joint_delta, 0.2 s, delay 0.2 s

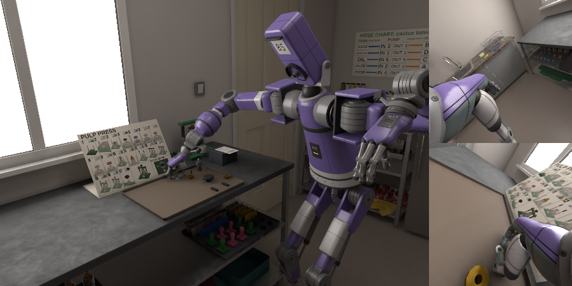R joints 103 79 -109 94 50 -29 53, 493 -459 0, 0 0 -100, 98 -19 0, 5, tips 17 32 107, 18 60 108, 7 44 68, -10 40 60. L joints 114 114 -59 122 97 -78 16, 329 453 321, 0 0 -100, -100 -9 0, 96, tips 15 12 123, 21 -106 124, 4 -106 125, -13 -107 122. Torso joints 432. Base. Camera 980 881 611, -44 -85 -29, -88 47 -3

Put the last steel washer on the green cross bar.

R514514509517522480475495t500502499i500497499m500501497r500501499 B500500500
